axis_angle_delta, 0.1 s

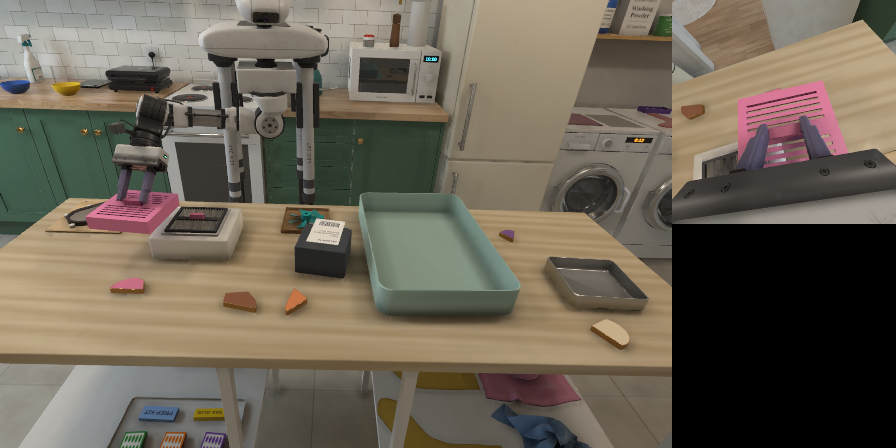R 771 -329 154, 66 -19 -73, -27 -96 0, 43. Base. Camera 1659 -14 567, -85 16 -50, 17 98 3

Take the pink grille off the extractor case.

position: 1.3 -5.2 -0.2; rotation: -0.18 -0.08 -0.98 2.5; gripper: 3.3
